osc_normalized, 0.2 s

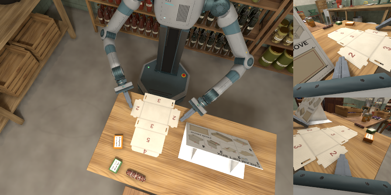R 636 -159 17, 65 54 -54, 64 -77 0, 0. L 639 215 17, 64 -54 -54, -65 -76 0, 0. Base. Camera 1125 64 1305, -41 -9 -91, -26 97 2

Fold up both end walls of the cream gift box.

[0.000, 0.000, 0.000, 0.000, 0.000, 0.000, 1.00, 0.018, -0.003, 0.027, 0.000, 0.000, 0.000, 0.92, 0.000, 0.000, 0.000]
